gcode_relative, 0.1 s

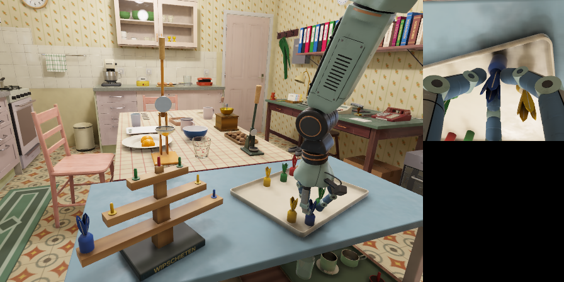R 436 -44 819, 11 -18 -98, 51 86 -10, 21, tips 0 -18 147, 15 9 146, -18 10 146. Base. Camera -51 395 1177, 92 -28 -29, -29 -96 2

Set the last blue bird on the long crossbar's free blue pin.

G91 G1 X0.0 Y0.0 Z0.0 A0.0 B0.0 C0.0 S13.1
M100 (thumb) 0.0 1.9 0.0
M100 (middle) 1.0 -0.6 0.0
